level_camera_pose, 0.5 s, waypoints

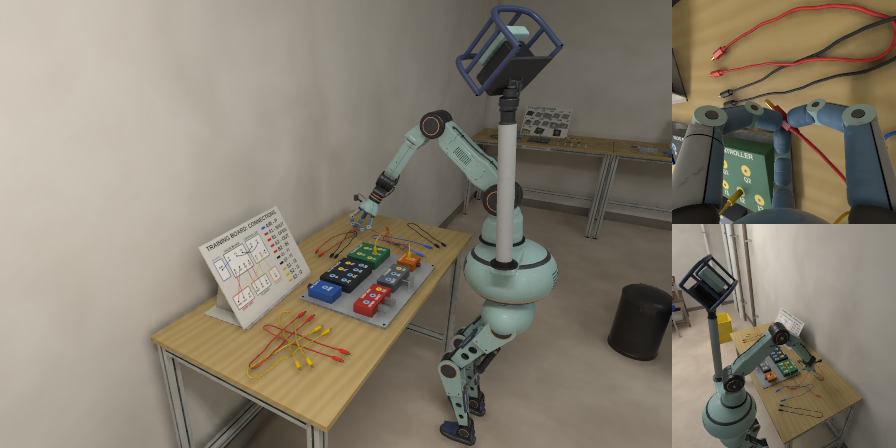R 88 766 1750, -53 83 -16, 80 55 25, 8, tips 0 -10 130, 12 5 132, -12 5 132. Base. Camera 1661, 0 39 92, 100 0 0
R522691688447583484580555525008t500500500i500500500m500500500 B500500500

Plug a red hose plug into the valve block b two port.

R522683684463592489583539539000t500502499i489497492m511497492
